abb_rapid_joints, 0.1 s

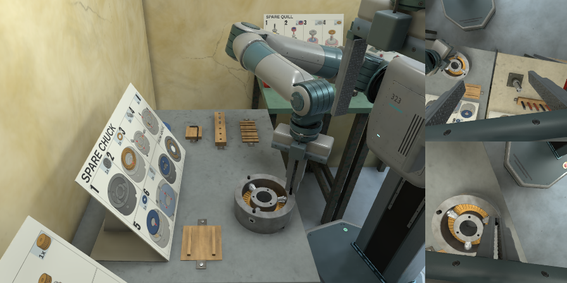R joints 106 16 -92 112 -75 86 -126, 475 16 95, 0 0 -100, -67 74 0, 7. L joints 145 32 -110 83 133 -107 49, 527 221 414, 0 0 -100, 0 100 0, 128. Torso joints 595. Base. Camera 846 473 648, -25 -76 -59, -95 32 0
T_ROB_R: MoveAbsJ [106.4,15.6,-91.8,112.3,-74.6,86.4,-125.9], vmax, fine, tool0;
T_ROB_R: g_MoveTo 6.7;
T_ROB_L: MoveAbsJ [144.7,32.3,-109.8,82.7,133.4,-107.4,49.1], vmax, fine, tool0;
T_ROB_L: g_MoveTo 128.0;
Set_torso [594.7];
Set_base [0.0,0.0,0.0];

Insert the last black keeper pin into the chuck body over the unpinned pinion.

T_ROB_R: MoveAbsJ [105.8,15.5,-92.3,112.7,-75.4,86.0,-125.6], vmax, fine, tool0;
T_ROB_R: g_MoveTo 0.0;
